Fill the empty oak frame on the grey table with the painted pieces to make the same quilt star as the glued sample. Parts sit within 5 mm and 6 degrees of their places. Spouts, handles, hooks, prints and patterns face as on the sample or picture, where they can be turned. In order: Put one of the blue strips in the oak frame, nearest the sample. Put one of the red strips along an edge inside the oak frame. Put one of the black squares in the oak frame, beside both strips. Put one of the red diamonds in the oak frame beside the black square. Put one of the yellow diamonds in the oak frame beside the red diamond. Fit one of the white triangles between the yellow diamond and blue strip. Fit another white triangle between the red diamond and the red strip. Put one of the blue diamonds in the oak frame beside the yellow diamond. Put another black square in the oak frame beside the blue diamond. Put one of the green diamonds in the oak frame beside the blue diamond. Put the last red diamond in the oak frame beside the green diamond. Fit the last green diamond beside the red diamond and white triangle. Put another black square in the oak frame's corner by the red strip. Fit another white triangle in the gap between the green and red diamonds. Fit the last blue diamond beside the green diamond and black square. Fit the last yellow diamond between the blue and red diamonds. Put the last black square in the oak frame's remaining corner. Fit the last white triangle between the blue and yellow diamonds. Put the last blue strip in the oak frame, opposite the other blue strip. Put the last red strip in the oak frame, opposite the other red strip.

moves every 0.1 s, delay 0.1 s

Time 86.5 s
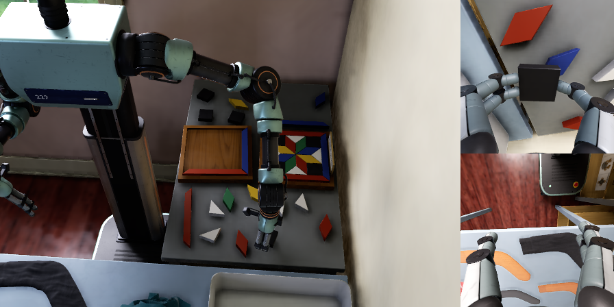C548 R326805465500600500600500493126t500425646i512574647m488574647e328763543 L522833454500600500543500590051t500536635i512467632m488467632e520726518

L442501503500513500500
L452501502500511500500
L465501502500508501500
L478501501500505501500
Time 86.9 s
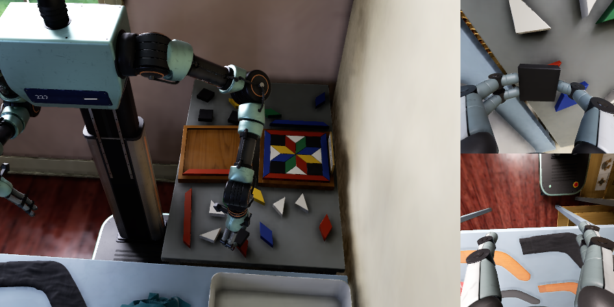C548 R326805465500600500600500493126t500425646i512574647m488574647e328763543 L500834456500600500558500582051t500536635i512467632m488467632e511736524

L490500501
hold
hold
hold
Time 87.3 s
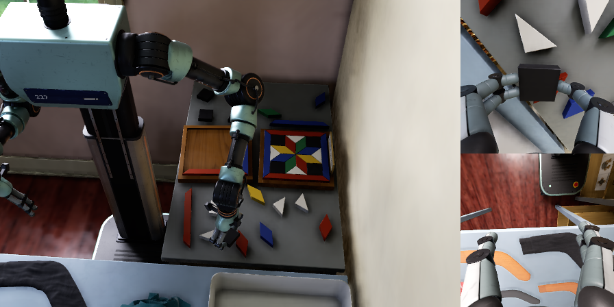C548 R326805465500600500600500493126t500425646i512574647m488574647e328763543 L497834456499600500560501580051t500536635i512467632m488467632e510738525

hold
B500500501
B499497510
B497492526
